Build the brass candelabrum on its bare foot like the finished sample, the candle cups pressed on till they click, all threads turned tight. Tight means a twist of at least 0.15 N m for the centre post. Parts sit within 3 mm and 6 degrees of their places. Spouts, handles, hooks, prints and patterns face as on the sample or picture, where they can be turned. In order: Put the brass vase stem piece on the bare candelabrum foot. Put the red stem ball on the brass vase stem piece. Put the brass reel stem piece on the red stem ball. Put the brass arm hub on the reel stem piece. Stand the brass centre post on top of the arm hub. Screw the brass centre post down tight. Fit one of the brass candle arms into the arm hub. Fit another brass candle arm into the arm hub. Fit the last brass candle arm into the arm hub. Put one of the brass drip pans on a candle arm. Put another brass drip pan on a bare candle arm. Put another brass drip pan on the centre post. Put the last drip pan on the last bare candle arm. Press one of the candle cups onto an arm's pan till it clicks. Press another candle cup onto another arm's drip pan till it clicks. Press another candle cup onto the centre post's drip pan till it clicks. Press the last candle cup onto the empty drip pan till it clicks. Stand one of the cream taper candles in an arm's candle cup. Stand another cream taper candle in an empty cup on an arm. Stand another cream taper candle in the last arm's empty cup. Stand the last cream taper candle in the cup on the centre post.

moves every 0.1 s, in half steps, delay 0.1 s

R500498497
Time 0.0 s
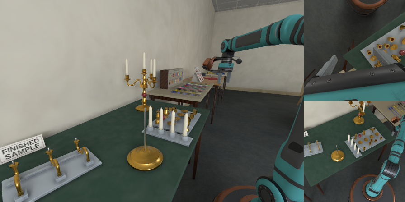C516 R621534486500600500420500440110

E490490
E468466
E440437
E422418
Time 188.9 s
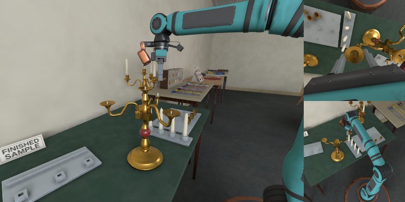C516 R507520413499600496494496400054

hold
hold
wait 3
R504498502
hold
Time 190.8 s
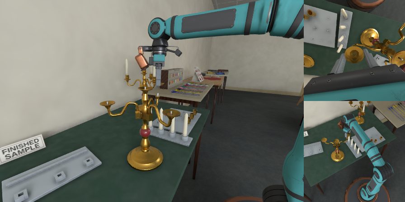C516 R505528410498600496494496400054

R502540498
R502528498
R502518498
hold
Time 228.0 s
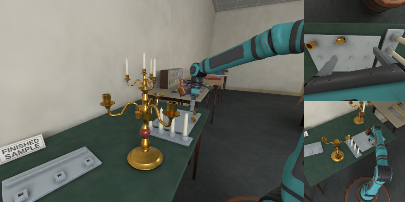C516 R561571456489599504469500405100

R510530502524584533470
R511530503527584528500
R512530503530582525500
R513528501533580521500
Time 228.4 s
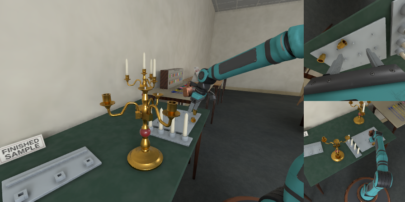C516 R563576457477594524429500430070

R513526503531572516500
R509520501529564513500
R508518502526556510500
R508518501525552507500
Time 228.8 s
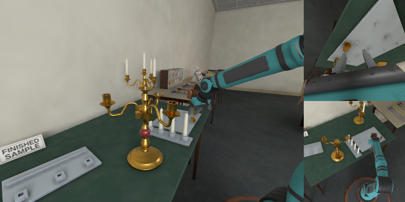C516 R565580458482587545407500462048

R508516500524550504500
R510516502524550503500
R510516501524550501500
R510514501522548499500
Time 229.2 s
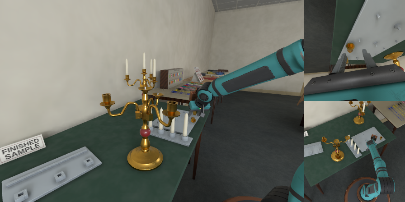C516 R566584458497579562400500494048

R506510502520538498500
R504504502512524499500
hold
hold
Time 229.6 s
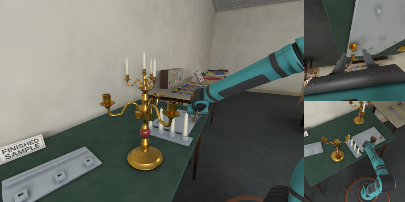C516 R567586459512571569401500517048

R502498498
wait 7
R502498500
hold
hold
hold
R507514515
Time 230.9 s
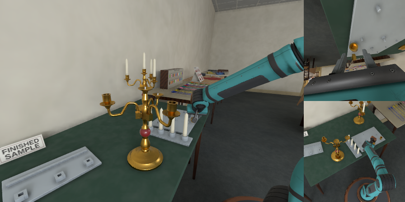C516 R568586459513571569402500518048

R510530531500502500500
R512546544
R511550549
R510542541
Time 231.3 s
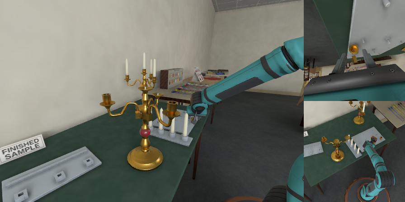C516 R569591464513571569402500519048

R508532531
R506518519
hold
hold
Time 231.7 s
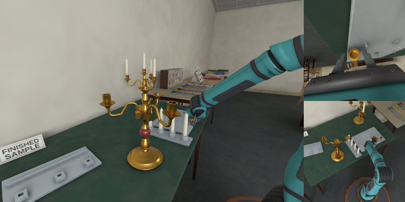C516 R570597469514571569402500519048

hold
R502498498502500500460
R502498498502500500460
R502498498500500500460
R500496498500500500490
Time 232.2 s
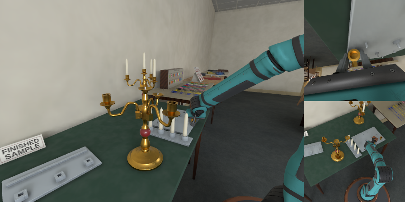C516 R570597469514571569402500519031

R500496500500500500490
R500496500500500500490
hold
hold
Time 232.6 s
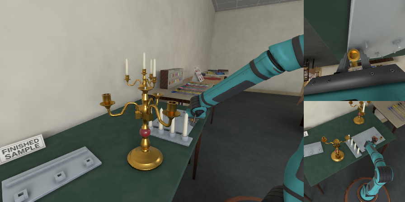C516 R570597469514571569402500519031

R502498498
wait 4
R500472498
R500448498
R497424494
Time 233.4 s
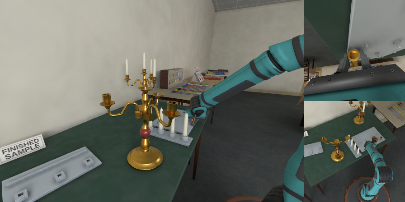C516 R570597469514571569402500519031

R491414487496500501500
R476410470488500502500
R459406449478502504500
R446404431471502506500
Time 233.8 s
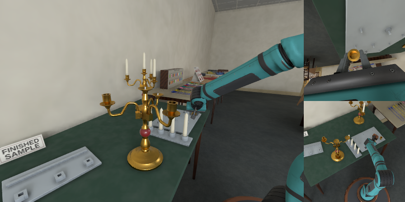C516 R569584468514572568402500519031

R438400423467500507500
R434400420465500509500
R434398418463500510500
R434398417463500510500
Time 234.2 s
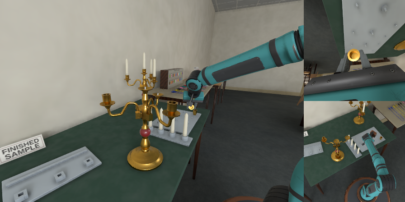C516 R560568456511583555402500520031

R434398418463500508500
R434400418463500508500
R434398418463502508500
R432400416463502508500
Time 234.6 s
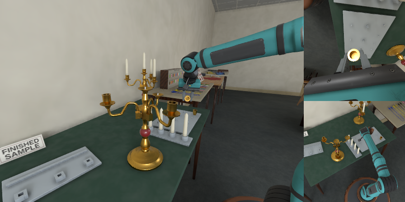C516 R549552443507593537402500520031

R430402417461502508500
R426406411459500509500
R426410410457500509500
R422416404455502510500
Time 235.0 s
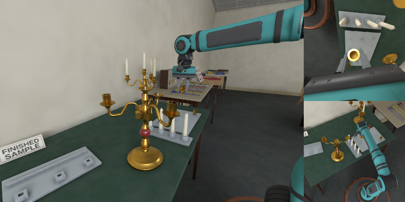C516 R537536429503599517402500521031

R418422401453502510500
R415430398453502510500
R414436396451502511500
R412444396451502511500
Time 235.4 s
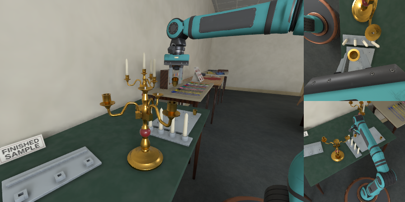C516 R524523414498600492402500521031

R414450396449502511500
R411456397449502511500
R413458396449502511500
R413460397449502511500
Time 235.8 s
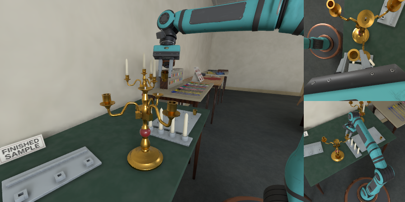C516 R510515397492594466402499522031

R416462402451502511500
R427468414457502510500
R442474433467502508500
R466484459479502505500
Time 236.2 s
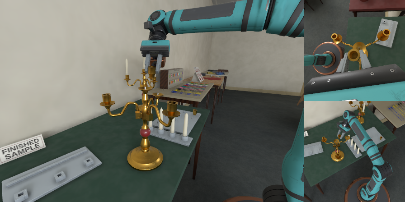C516 R496509381486581443403499522031

R485490479
R497496495
hold
hold
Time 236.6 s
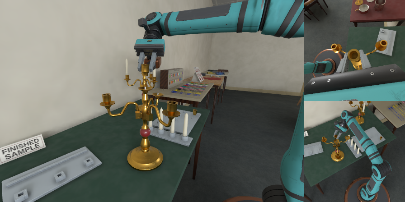C516 R491507375484575436403499523031

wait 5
R504498499
hold
hold
hold
R502522501500500498500
R502544501499500494500
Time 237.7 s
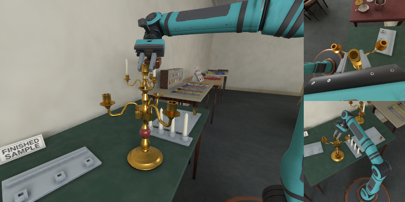C516 R491507375484575436403500523031

R502558501
R502552500
R504540499
R504530499
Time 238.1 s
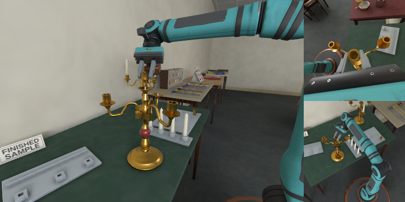C516 R491515376486575435403502523031

R502526500502500500500
R502526500
R502530500
R502530500
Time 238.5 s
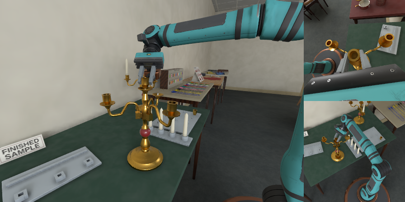C516 R491519376486575435403502523031

R502530500
R502520500
hold
hold
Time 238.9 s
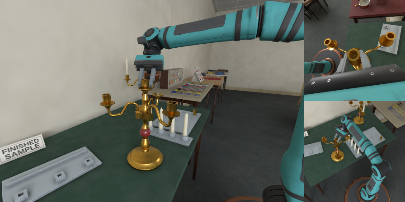C516 R491521376486575435403502523031

R503504497
R503494497501500498519
R503492497
hold
R504492499
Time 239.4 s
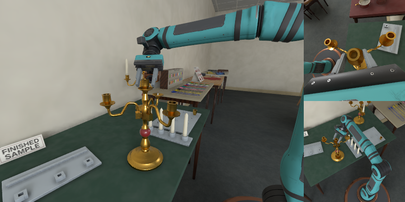C516 R491521376487575435403503523050

hold
hold
hold
R507476521
R517458543504500501500
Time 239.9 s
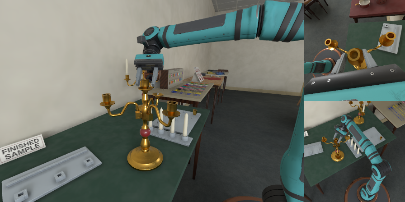C516 R492521376487575435403503523050

R539458577516500498500
R562476598528500495500
R579506608529500493500
R584532611527500493503
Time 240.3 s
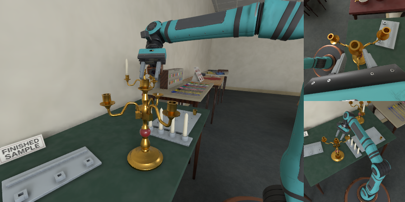C516 R496516386487579440403502523050

R584552611521500495500
R584560609519500495500
R586564607517500496500
R586566607517500496500
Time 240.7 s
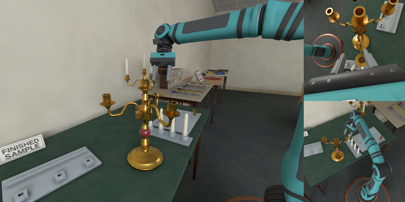C516 R509522404490587451403502524053

R586566606517500496500
R584566607517500496500
R584566607517498496500
R582566605517498496500
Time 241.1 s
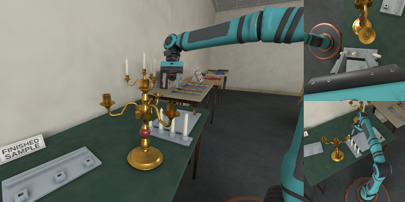C516 R523533421491591459403502524053

R582566605517498496500
R583566605519500495500
R584564607519500495500
R584564607517500496500
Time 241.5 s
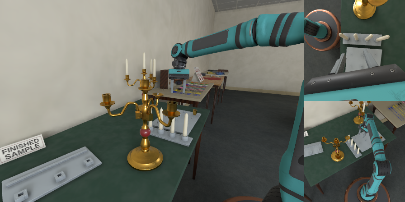C516 R535544439493594468403501524053

R584566605517500496500
R582566606517500496500
R584566605517498496500
R582564605517498496500
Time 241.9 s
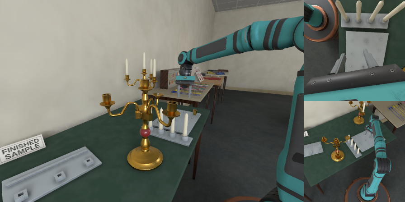C516 R549554456495597476403501524053

R582566608517498496500
R582566608517500496500
R583564606518500498500
R583564606518500498500
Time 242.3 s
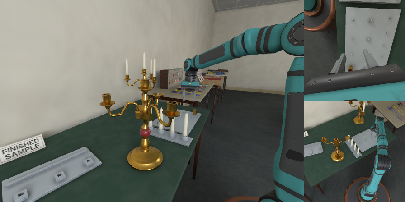C516 R562565474497599485403501523053

R583564603520500497500
R578564603518500496500
R569554588516500496500
R554544571512498497500
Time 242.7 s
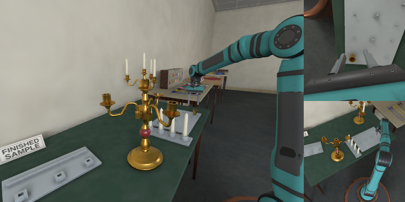C516 R575575491498600494403500523053

R535526543
R517512521506500499500
hold
hold
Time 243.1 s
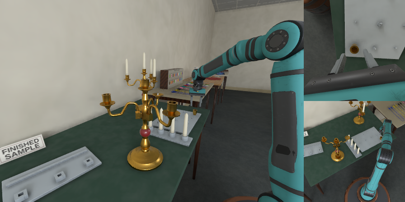C516 R582581500499600499403500523053

hold
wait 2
R499496496
R497496495
hold
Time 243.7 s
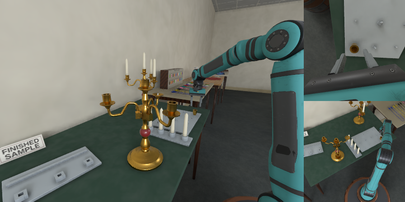C516 R582581501500600500403500523053

hold
hold
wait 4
R500520498
R501540498
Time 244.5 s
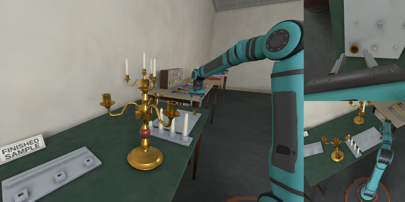C516 R582581500500600500403500523053

R501560498
R501562498
R500554498
R500542498
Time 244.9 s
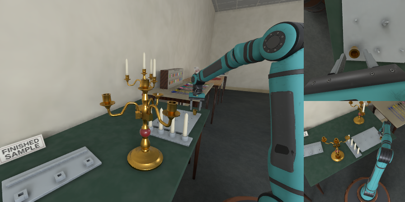C516 R582590500500600500403500523053

R500524498
hold
hold
hold
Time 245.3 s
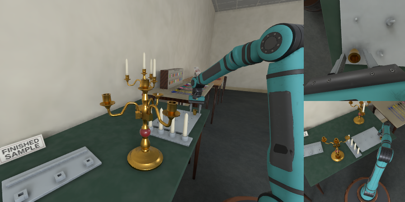C516 R582595500500600500403500523053

R500498498500500500460
R500498498500500500460
R500498498500500500460
R500496498500500500468
hold
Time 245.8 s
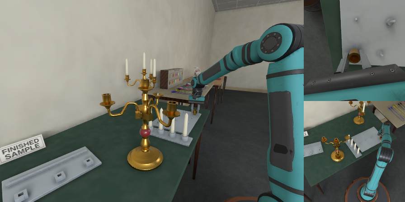C516 R582595500500600500403500523031

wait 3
R499472496
R496446493
R482424476
R463418455
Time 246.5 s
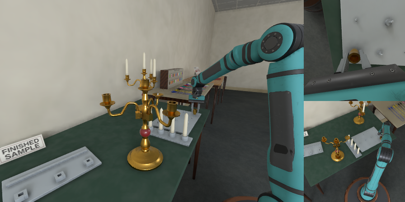C516 R582592500500600500403500523031

R442422430
R428424412
R419426404498500500500
R417426401
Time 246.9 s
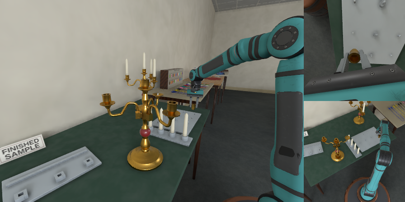C516 R574580491500600500403500523031

R417426401
R416428399
R416426399497500503500
R414426399
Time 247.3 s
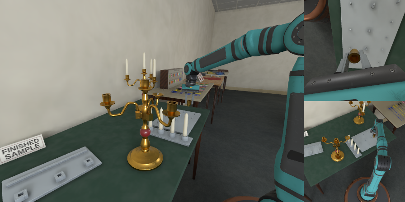C516 R561568475500600500403500523031

R417426401
R417426401
R417426401498500500500
R417426401
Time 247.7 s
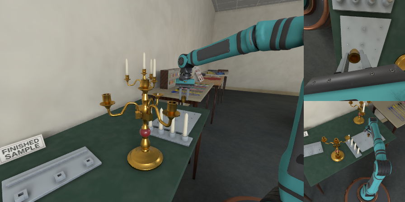C516 R547557459499600498403500523031

R417428401496500501500
R417428401
R417426401
R416428399
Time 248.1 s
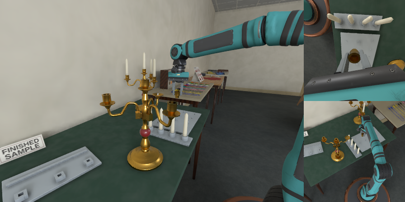C516 R533545443499600498403500523031

R415426401499500502500
R416428401
R416426401497500503500
R419428402
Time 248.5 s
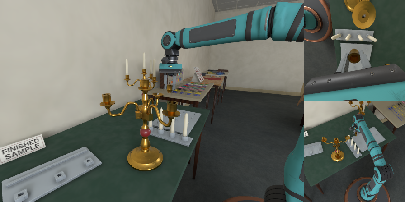C516 R520534427499600497403500523031

R428436414
R443450434
R465468459
R483484479
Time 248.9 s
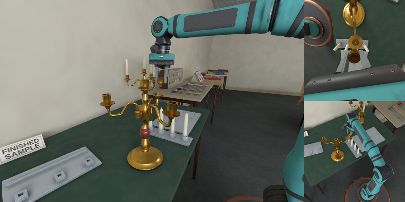C516 R508523413498600496403499523031

hold
hold
hold
hold
hold
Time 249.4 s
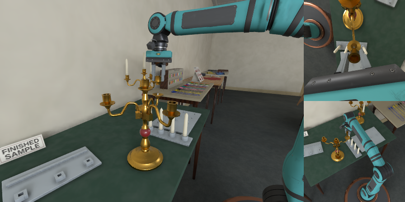C516 R505522410498600496403499523031

R504496501
hold
R506498501
hold
R504498499
hold
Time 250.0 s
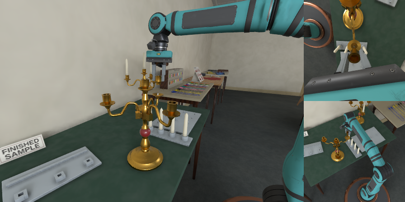C516 R506522411498600496403499523031

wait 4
R501520498498500500500
R499544496
R499556496
R501552496
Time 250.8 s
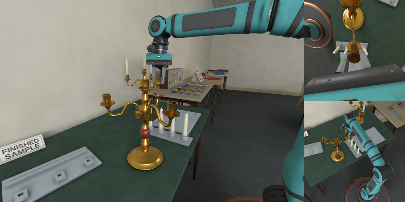C516 R505526410498600495403499523031

R501538498
R503530497499500502500
R502526500497500503500
R504524501495500503500
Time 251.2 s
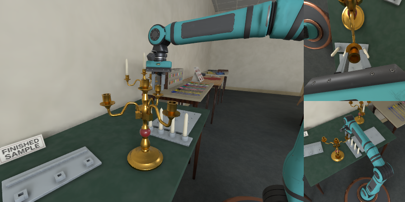C516 R505533410498600494403499523031

R502524501493500504500
R502528501492500502500
R502530501492500502500
R502532501494500501500
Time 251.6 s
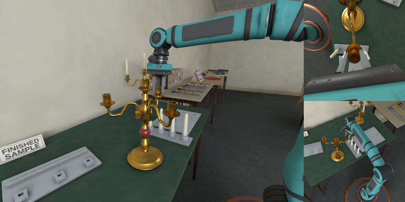C516 R506535411496599491403498523031

R502530501
R502520501498500500500
hold
hold
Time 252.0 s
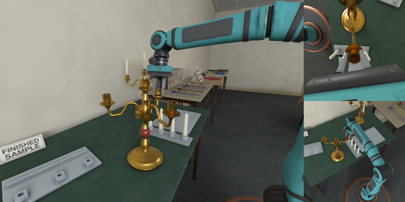C516 R506537411495599489403497524031

R500508498503500497500
R499498496507500496500
R499490494509500496500
R501486494509500496519
